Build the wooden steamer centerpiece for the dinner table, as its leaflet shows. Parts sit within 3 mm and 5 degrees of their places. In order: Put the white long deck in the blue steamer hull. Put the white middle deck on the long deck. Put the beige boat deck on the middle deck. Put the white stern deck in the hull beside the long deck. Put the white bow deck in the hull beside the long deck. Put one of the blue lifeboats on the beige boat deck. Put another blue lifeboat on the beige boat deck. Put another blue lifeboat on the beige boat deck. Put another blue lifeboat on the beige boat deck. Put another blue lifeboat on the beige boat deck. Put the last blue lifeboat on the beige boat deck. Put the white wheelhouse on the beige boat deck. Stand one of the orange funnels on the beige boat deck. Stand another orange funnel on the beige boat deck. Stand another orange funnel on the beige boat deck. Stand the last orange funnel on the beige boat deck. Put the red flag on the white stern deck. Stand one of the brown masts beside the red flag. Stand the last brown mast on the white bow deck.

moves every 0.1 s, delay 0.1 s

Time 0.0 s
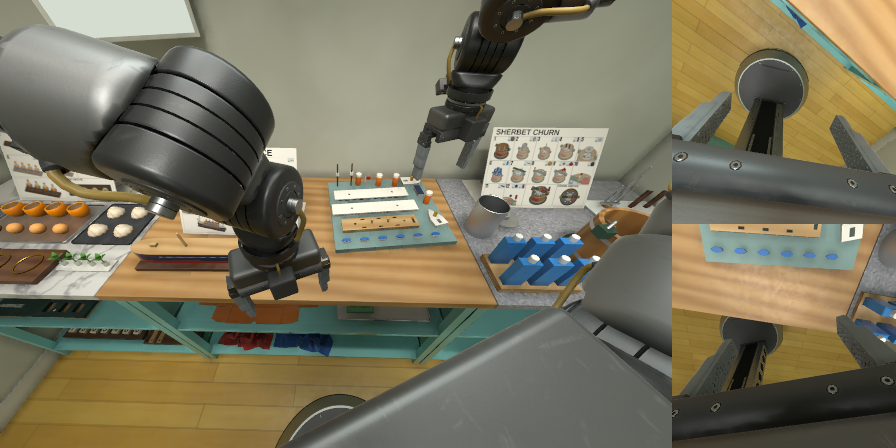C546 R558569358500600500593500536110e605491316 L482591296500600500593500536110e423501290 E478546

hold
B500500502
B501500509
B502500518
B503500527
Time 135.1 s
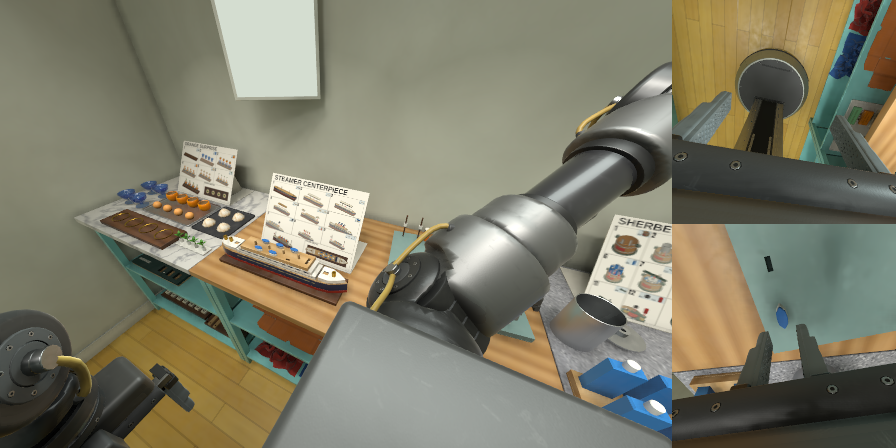C536 R624643343516599495531500595028e604515326 L445594266500600500546500589110e404505222 E437535

R500521500
R500517499
R500511499
hold
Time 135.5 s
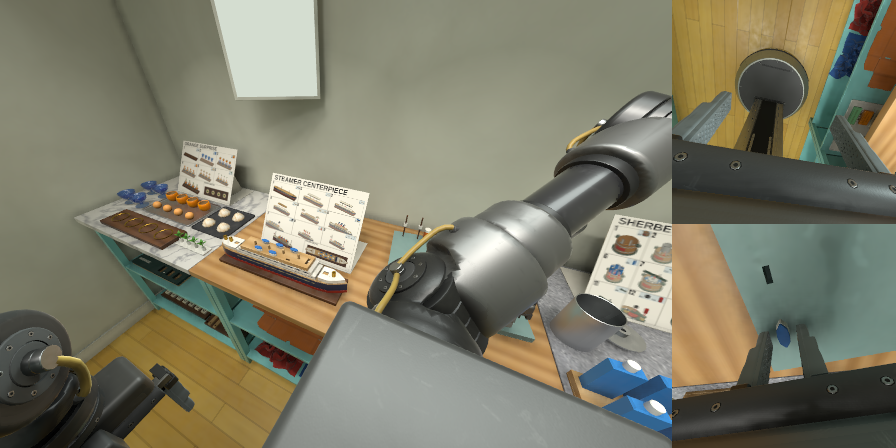C536 R624651343516599495531500595028e606522329 L444594265500600500546500589110e404505222 E437535

R499501500
hold
R500500500500500500479
R500500500
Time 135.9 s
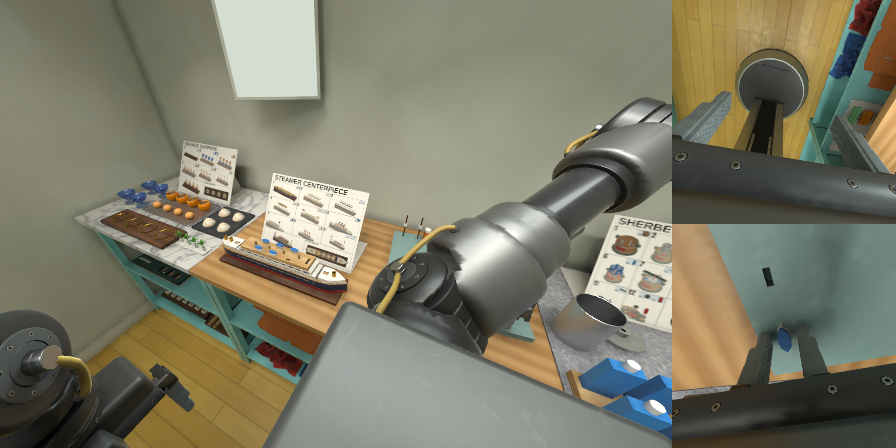C536 R624652343516599495531500595028e607524329 L445594266500600500546500589110e404505222 E437535

hold
hold
hold
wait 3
R498491500
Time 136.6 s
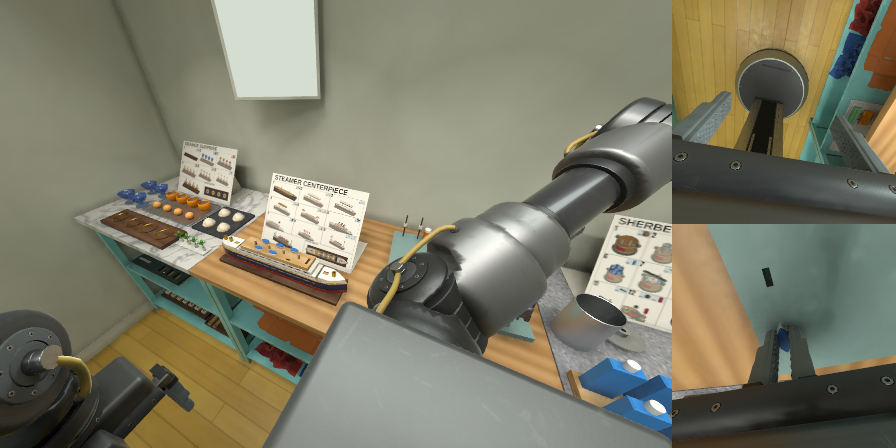C536 R624652343516599495531500595013e607524329 L445594265500600500546500589110e404505222 E437535

R493483501
R477479506
R461480510500501500500
R449483513
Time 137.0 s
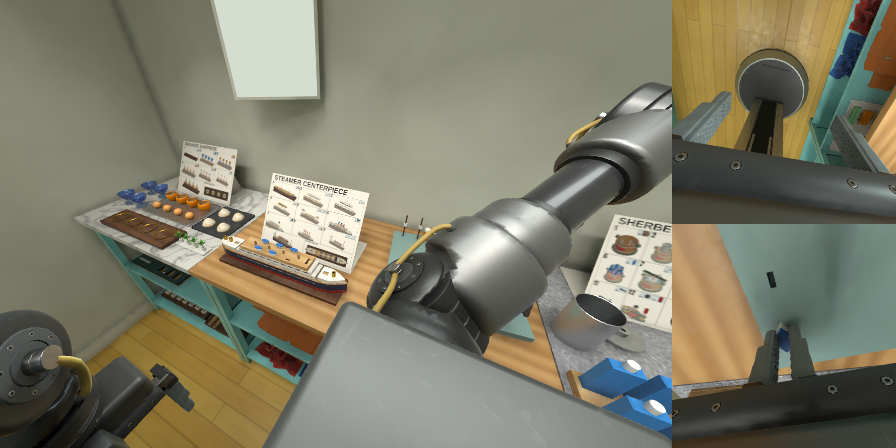C536 R620647344516599495531500595013e604518329 L444594266500600500546500589110e404505222 E437535

R445486515499501501500
R444489515499501501500
R444490515
R444491515500501500500e481498524
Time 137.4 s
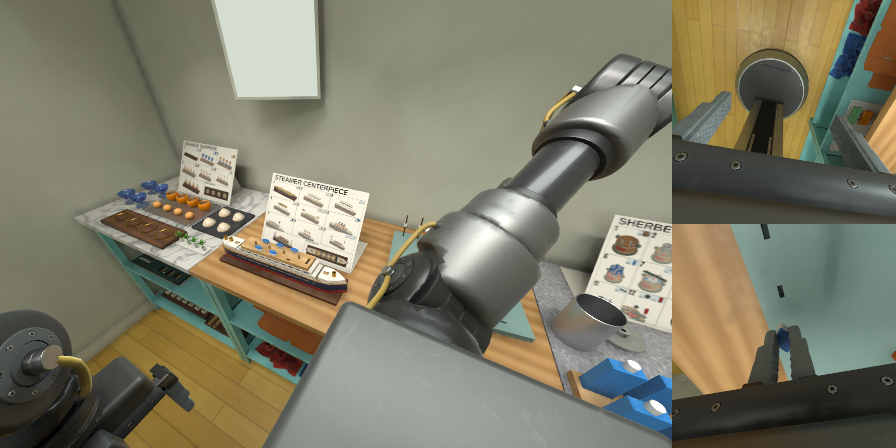C536 R598641350516599494533500595013e596512337 L445594265500600500546500589110e404505222 E437535

R443491515
R444491514500501500500
R444490514500502500500
R444490515
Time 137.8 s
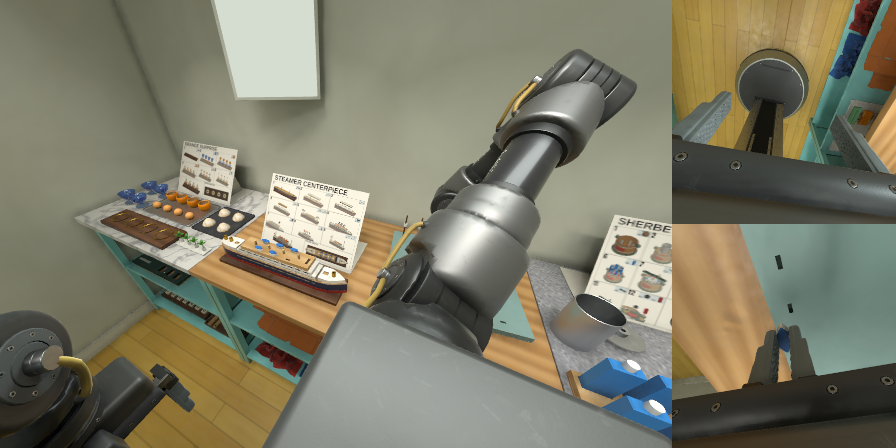C536 R575637356516598494534500594013e587512348 L445594266500600500546500589110e404505223 E437535

R443491515
R443491515500501501500
R444491515
R444491515500501500500
